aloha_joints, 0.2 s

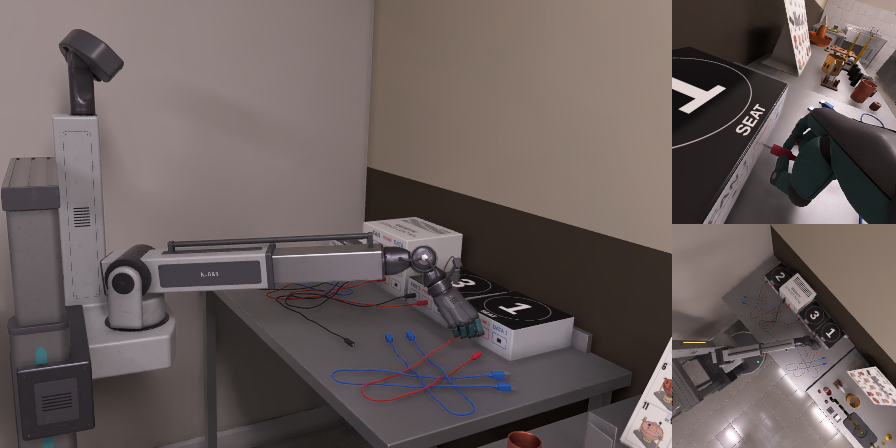R joints 25 95 254 -22 -62 74, 810 -403 30, 38 8 -92, 7 -100 -6, 0, tips 18 36 103, 19 59 104, 7 32 71, -8 28 64, -17 31 56. Torso joints 452. Base. Camera -127 -1646 683, 40 89 -24, 92 -40 3
[0.437, 1.658, 0.254, -0.391, -1.084, 1.285, 0.00, 0.018, 0.036, 0.103, 0.019, 0.059, 0.104, 0.007, 0.032, 0.071, -0.008, 0.028, 0.064, -0.017, 0.031, 0.056, 0.452, 0.000, 0.000, 0.000]

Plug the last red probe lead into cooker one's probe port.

[0.435, 1.657, 0.257, -0.393, -1.084, 1.288, 0.00, 0.019, 0.040, 0.100, 0.020, 0.053, 0.100, 0.007, 0.032, 0.071, -0.008, 0.028, 0.064, -0.017, 0.031, 0.057, 0.452, 0.000, 0.000, 0.000]
